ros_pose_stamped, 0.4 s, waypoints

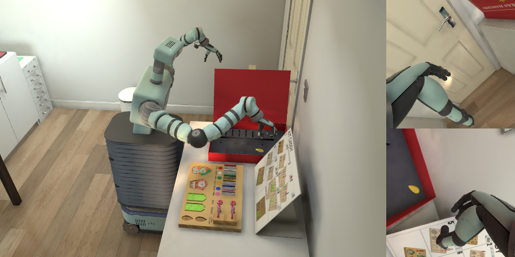R 694 -273 176, 7 -41 -91, 98 21 -2, 21, tips 14 16 91, 14 62 92, 5 37 63. L 361 433 246, 0 0 -100, -100 0 0, 81, tips 13 11 103, 18 -89 104, 4 -89 105. Base. Camera 566 -1686 1266, -13 80 -59, 99 14 -4
right_pose: {position: {x: 0.6943, y: -0.2733, z: 0.1759}, orientation: {x: 0.613, y: 0.761, z: -0.139, w: 0.160}}
right_gripper: {position: 0.0206}
right_thumb: {thumb_x: 0.0140, thumb_y: 0.0162, thumb_z: 0.0909}
right_index: {index_x: 0.0138, index_y: 0.0623, index_z: 0.0916}
right_middle: {middle_x: 0.0051, middle_y: 0.0367, middle_z: 0.0626}
left_pose: {position: {x: 0.3606, y: 0.4331, z: 0.2463}, orientation: {x: 0.707, y: -0.708, z: -0.001, w: 0.001}}
left_gripper: {position: 0.0806}
left_thumb: {thumb_x: 0.0133, thumb_y: 0.0108, thumb_z: 0.1028}
left_index: {index_x: 0.0180, index_y: -0.0891, index_z: 0.1039}
left_middle: {middle_x: 0.0039, middle_y: -0.0892, middle_z: 0.1052}
base: {forward: 0.0000, left: 0.0000, turn_left: 0.000}

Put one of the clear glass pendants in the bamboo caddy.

right_pose: {position: {x: 0.7686, y: -0.2354, z: 0.1453}, orientation: {x: 0.510, y: 0.826, z: -0.125, w: 0.204}}
right_thumb: {thumb_x: 0.0140, thumb_y: 0.0160, thumb_z: 0.0909}
right_index: {index_x: 0.0138, index_y: 0.0624, index_z: 0.0917}
right_middle: {middle_x: 0.0051, middle_y: 0.0367, middle_z: 0.0627}
left_pose: {position: {x: 0.3607, y: 0.4337, z: 0.2460}, orientation: {x: 0.706, y: -0.708, z: -0.001, w: 0.001}}
left_thumb: {thumb_x: 0.0132, thumb_y: 0.0109, thumb_z: 0.1027}
left_index: {index_x: 0.0172, index_y: -0.0898, index_z: 0.1040}
left_middle: {middle_x: 0.0039, middle_y: -0.0888, middle_z: 0.1052}
